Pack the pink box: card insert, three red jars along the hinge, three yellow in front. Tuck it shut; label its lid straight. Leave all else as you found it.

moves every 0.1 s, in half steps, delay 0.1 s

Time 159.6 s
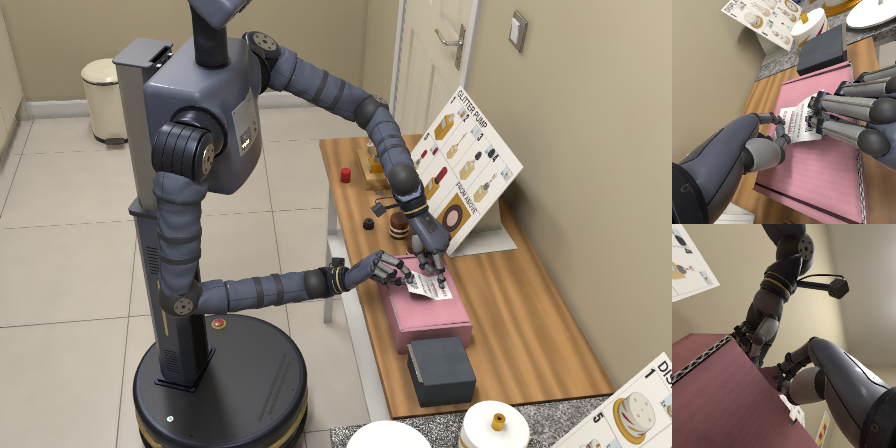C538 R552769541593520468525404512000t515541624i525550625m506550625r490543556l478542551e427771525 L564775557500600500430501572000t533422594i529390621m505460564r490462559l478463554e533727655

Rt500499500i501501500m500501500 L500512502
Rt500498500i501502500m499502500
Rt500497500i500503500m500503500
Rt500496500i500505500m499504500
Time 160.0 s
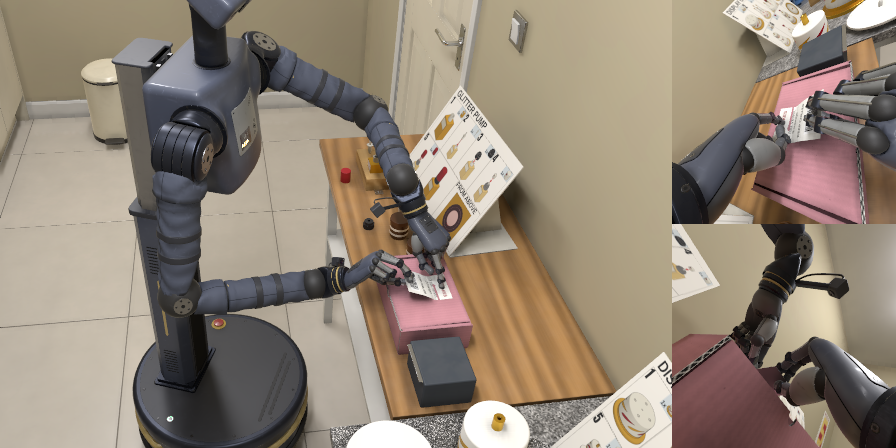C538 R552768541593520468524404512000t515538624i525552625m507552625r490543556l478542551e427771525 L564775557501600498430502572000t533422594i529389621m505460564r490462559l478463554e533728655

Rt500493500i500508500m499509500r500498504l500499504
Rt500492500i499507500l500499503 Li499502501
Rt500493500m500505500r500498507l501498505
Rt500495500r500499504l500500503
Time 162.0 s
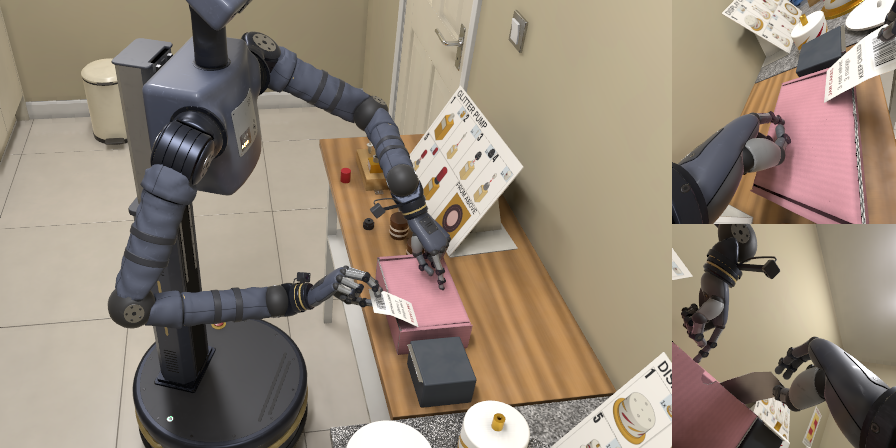C538 R532762520593520468525404512015t514531624i524561625m506561625r490541566l478539559e407760506 L564775556501600498431502572000t533422594i529389620m505460564r490462559l478463554e533728655

Rt501500500 Li498507503
hold
hold
hold
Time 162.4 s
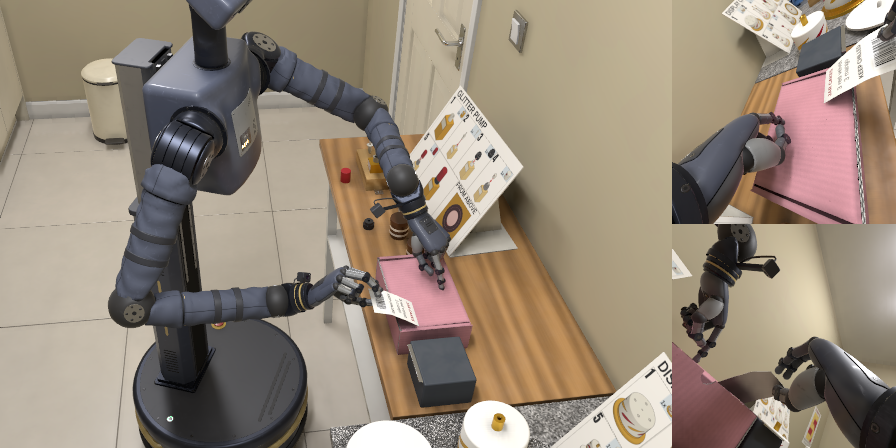C538 R532762520593520468525404512015t515531624i524561625m506561625r490541566l478539559e407760507 L564775556501600498431502572000t533422594i529389621m505460564r490462559l478463554e533728655

R502502500 Li498507502
Li498508502
Rt500499501
Li498508503
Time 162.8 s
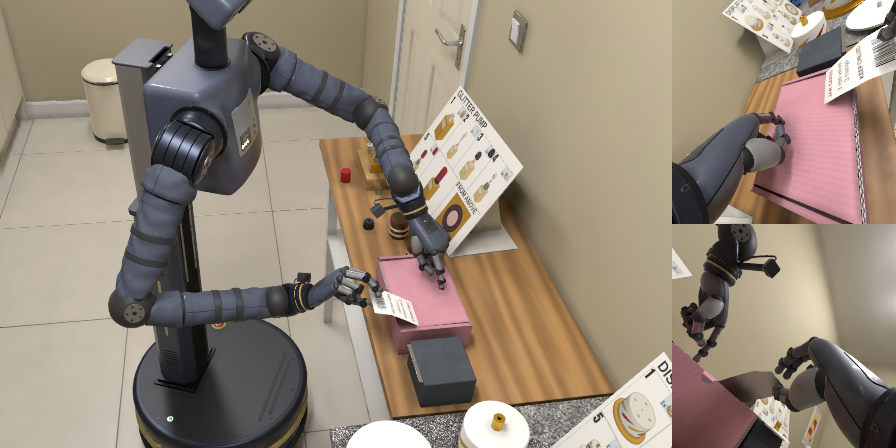C538 R532762520593520468525404512015t515531624i524561625m506561625r490541566l478539559e407760507 L564775556501600498431502572000t533422594i529389621m505460564r490462559l478463554e533728655

hold
hold
hold
R510490510t500501499 L501496504
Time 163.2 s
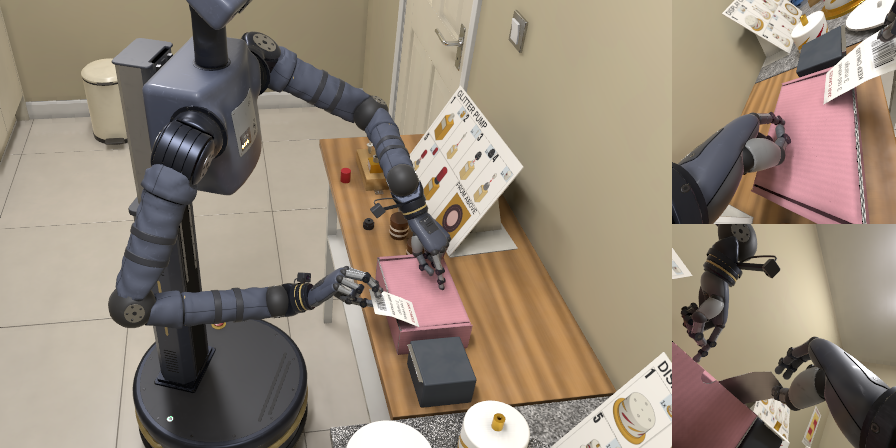C538 R532762520593520468525404512016t515530625i524561625m506561625r490541566l478539559e407760507 L564775556501600498430502572000t533422594i529390621m505460564r490462559l478463554e533728655

R521480520 L501484506
R531478530 L502474508i498506502
R537484537502498500500 L502468508i500499500
R538490541 L505468511i502494498
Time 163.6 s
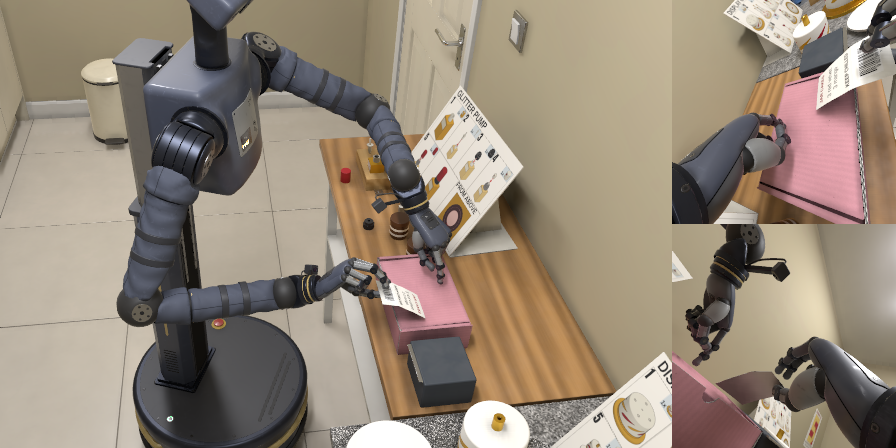C538 R537759525593520468525404512015t515531624i524561625m506561625r490541566l478539559e410763510 L564771558500600500430500572000t533422594i527397624m505460564r490462559l478463554e534727655

R537494539 L508470517i502494498e509478514
R537498539 L508472519
R540502540500498500500 L507476515
R540504540t499499500 L504486509
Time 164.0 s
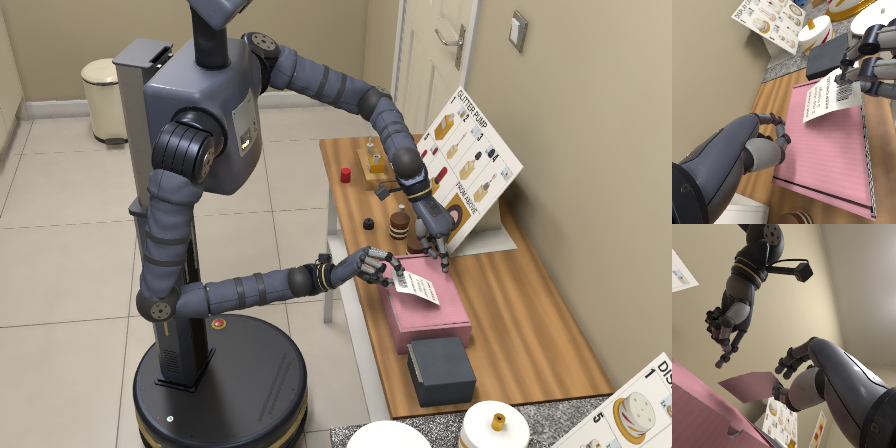C538 R545758533593520469524404511015t515531624i524561625m506561625r490541566l478539559e417768518 L565765561500600500430500571000t533422594i529391622m505460564r490462559l478463554e535723658

R537508537502498502500
R527516529e530506516
R517522521501498504500
R504520509500498508500
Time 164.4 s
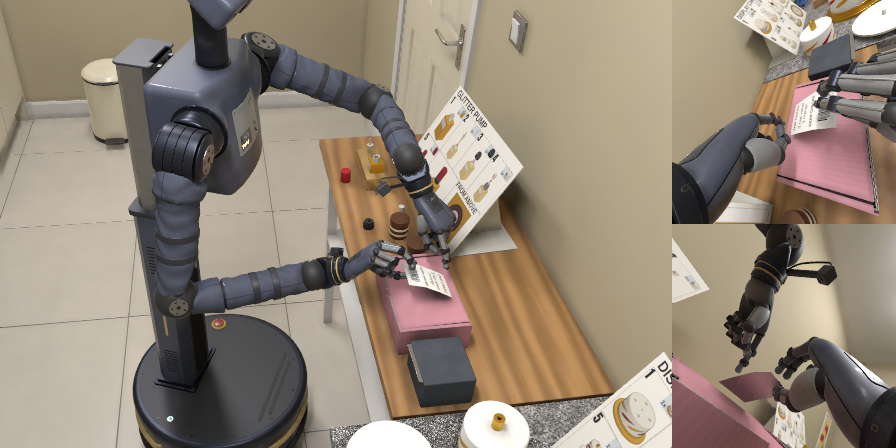C538 R552761540593521470525404511016t514530624i524561625m506561625r490541566l478539559e425771524 L566764562500600500430500571000t533422594i529391622m505460564r490462559l478463554e536722659

R494518501499500513500
R491518498497500515500t501500501
R492518500497500515500
R494518499497500515500t501501500
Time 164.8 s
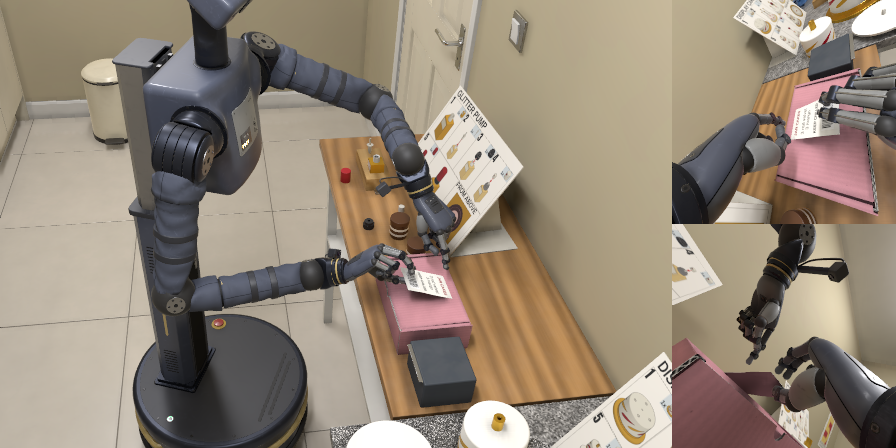C538 R551765541591529470534407512017t515530625i524561625m506561625r490541566l478539559e423771526 L566764562500600500430500572000t533422594i529391622m505460564r490462559l478463554e536722659

R498518498498500517500
R500518500498500517500e488504529
R500514502497500515500e493504524
R500510500498500511500e498502511
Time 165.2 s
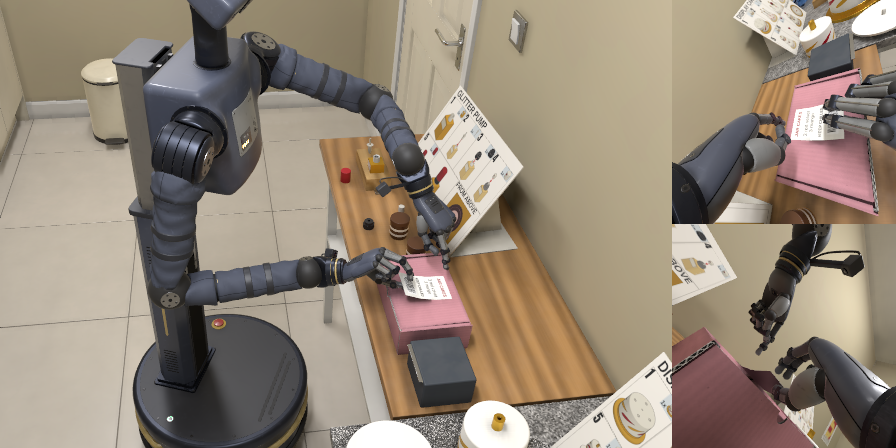C538 R550769541587539469545412514016t515531624i524561625m506561625r490541566l478539559e420772532 L566764562500600500430500571000t533422594i529391622m505460564r490462559l478463554e536722659

R500504500e500498498
hold
hold
Rt499500500
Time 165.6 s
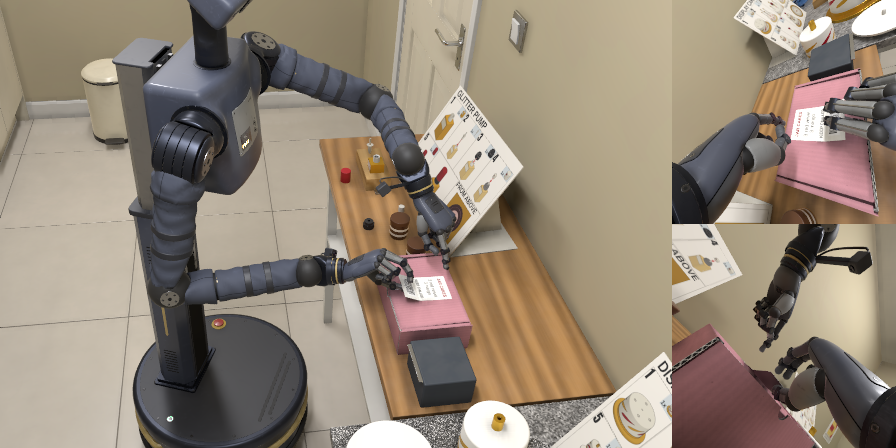C538 R550770541585542469548413514016t515531624i524561625m506561625r490541566l478539559e420772532 L566764562500600500430500572000t533422594i529391622m505460564r490462559l478463554e536722659

hold
hold
hold
Rt500499500
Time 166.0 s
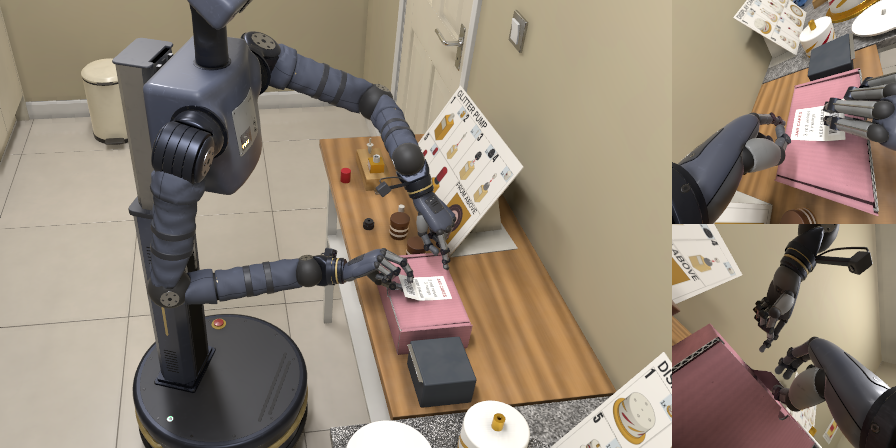C538 R550770541585542469548413514016t515531624i524561625m506561625r490541566l478539559e420772532 L566764562500600500430500572000t533422594i529391622m505460564r490462559l478463554e536722659

R498498500
hold
hold
hold
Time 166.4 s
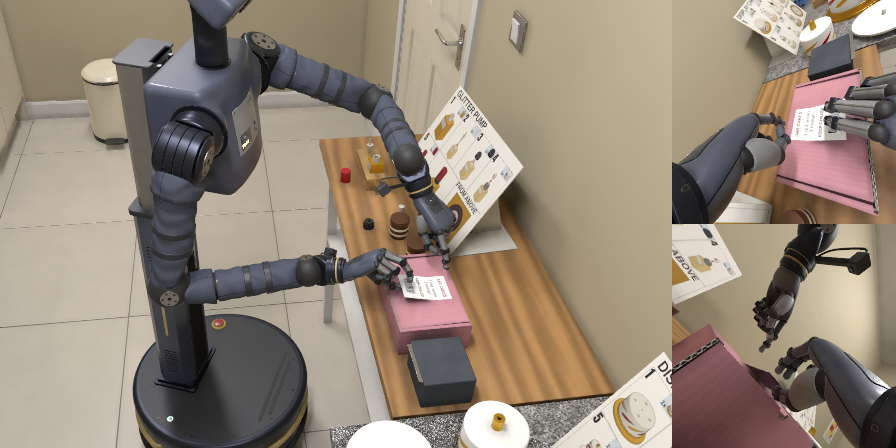C538 R550770541585542469548413514016t515530624i524561625m506561625r490541566l478539559e419772533 L566764562500600500430500572000t533422594i529391622m505460564r490462559l478463554e536722659

L494512493
L490526484
L489534478
Rt500501500 L489534480
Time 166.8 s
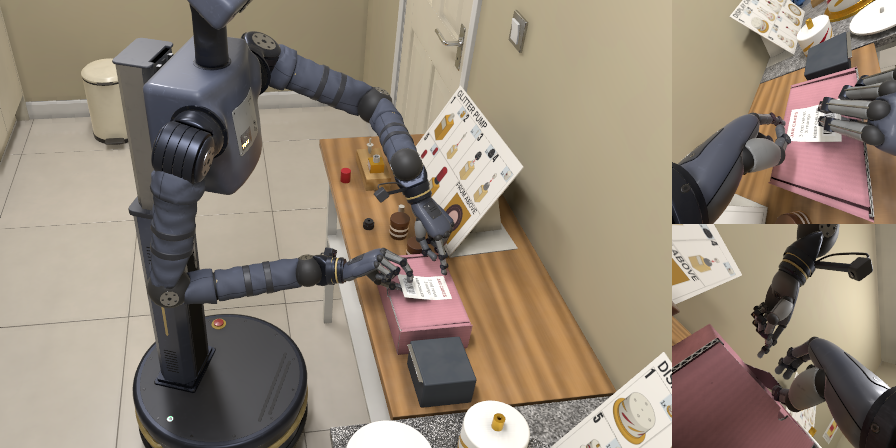C538 R550770541585542469548413514016t515530624i524561625m506561625r490541566l478539559e419772533 L565768559500600500430500572000t533422594i529391622m505460564r490462559l478463554e535723657

L491530486
L496526493
L500522498
L500518500
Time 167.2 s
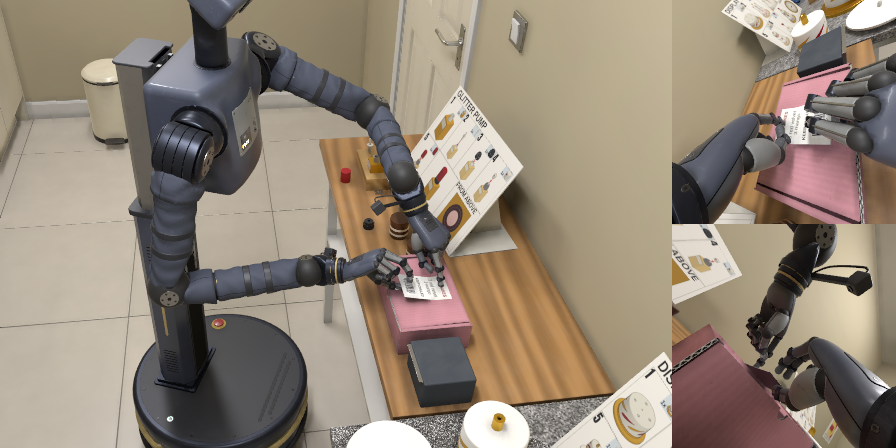C538 R550770541585542469548413514016t515531624i524561625m506561625r490541566l478539559e419772533 L563774557500600500430500571000t533422594i529391622m505460564r490462559l478463554e534727654

L498516500
L498518502
L498518500
L496516501i500501500
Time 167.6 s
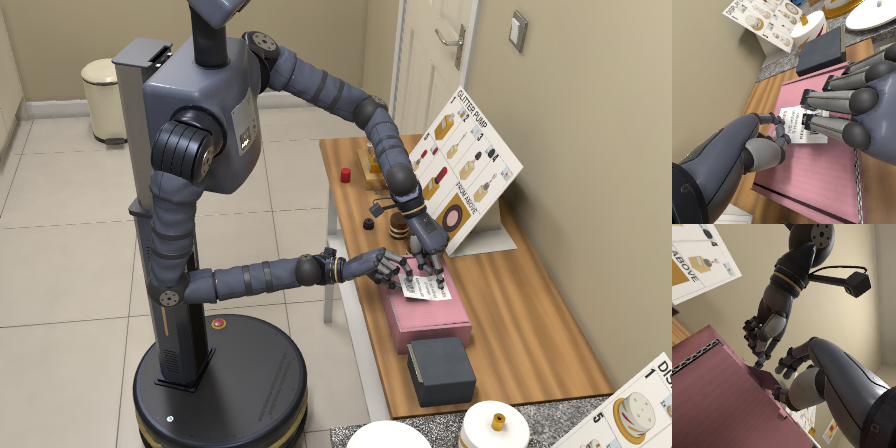C538 R550770541586541469547413514016t515531625i524561625m506561625r490541566l478539559e420772532 L563775557501600498430502572000t533422594i529389621m505460564r490462559l478463554e533728655

L490514500
L484510502
L478508501i502504501
Rt499500500 L472508502i503504502
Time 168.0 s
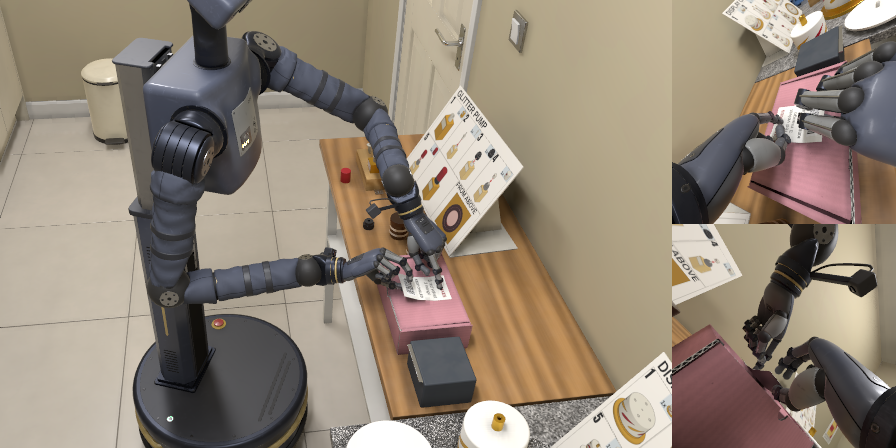C538 R550770541586542469547413514016t515531624i524561625m506561625r490541566l478539559e419772533 L561776557501600498430502571000t533422594i527386619m505460564r490462559l478463554e532729655

Rt499499500 L470508505
L472508504i502505502
L480510502i501507503
L484512502i501508503
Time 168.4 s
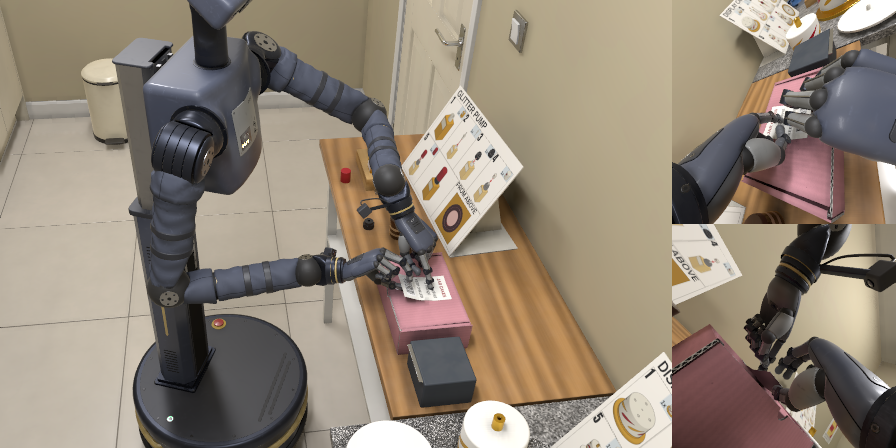C538 R550770541585542469548413514016t515530624i524561625m506561625r490541566l478539559e419772533 L556776557501600499430502571000t533422594i529384619m505460564r490462559l478463554e532730656

R493500497 L488512501i501509503
R487500497 Li502510504
R481498496 Li501513505
R479498497 Li501513505
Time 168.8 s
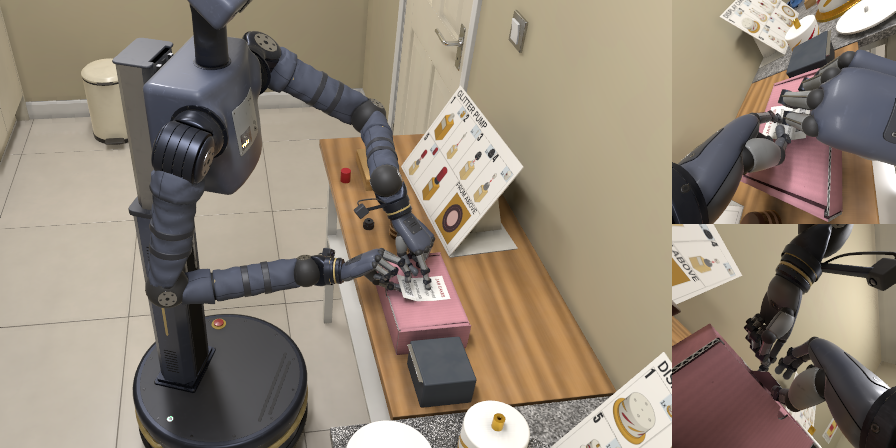C538 R549770541586542469547413514017t516529625i524561625m506561625r490541566l478539559e418771532 L555776557502600498430503571000t533422594i530385619m505460564r490462559l478463554e531731656

R479498497t498502499 Li500511504
R483498498 Li498511504
R489498498t497502499 Li497511504
hold
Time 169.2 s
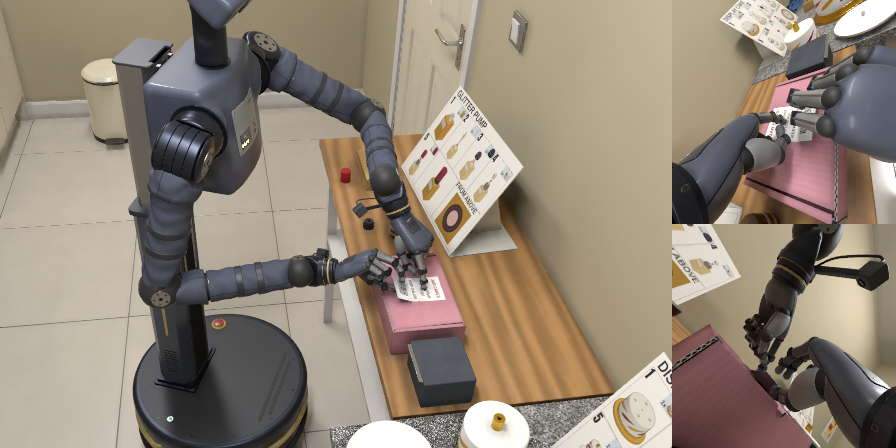C538 R546770540586542469547413514017t517529625i524561625m506561625r490541566l478539559e415771531 L554775556502600497431503572000t533422594i533390621m505460564r490462559l478463554e531731656

Rt496502499
R496500499t496503499 Li496510503
Rt495502499
Li495510503
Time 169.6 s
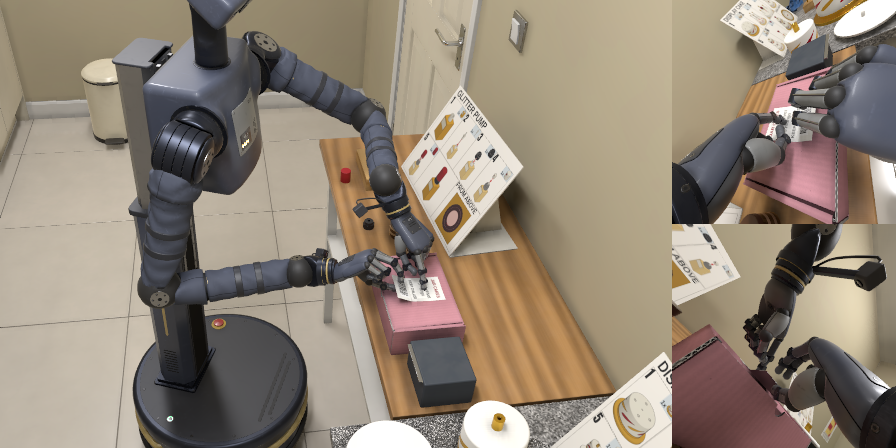C538 R545770540586542469547413514016t516531624i524561625m506561625r490541566l478539559e415770531 L554775556502600497431503572000t533422594i533390621m505460564r490462559l478463554e531731656

R496498499
R487498497 Li495510503
R474496494 Li494510503
R466496493502500498500t500501500
